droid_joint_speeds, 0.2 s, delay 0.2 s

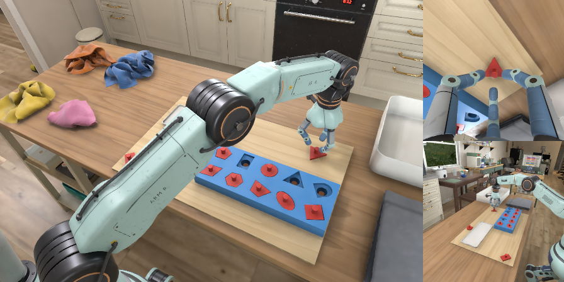R joints 25 50 45 5 75 49, 590 -274 864, -1 0 -100, 27 -96 0, 36, tips 0 -26 146, 22 13 147, -22 13 147. Torso joints 172. Base. Camera -78 -353 1526, 57 40 -71, 50 -86 -8

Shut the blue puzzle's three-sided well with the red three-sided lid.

[0.00, 0.00, 0.00, 0.00, 0.00, 0.00, 0.80, 0.000, 0.023, 0.000, -0.021, -0.014, 0.000, 0.026, -0.015, 0.001, 0.000, 0.000, 0.000, 0.00]
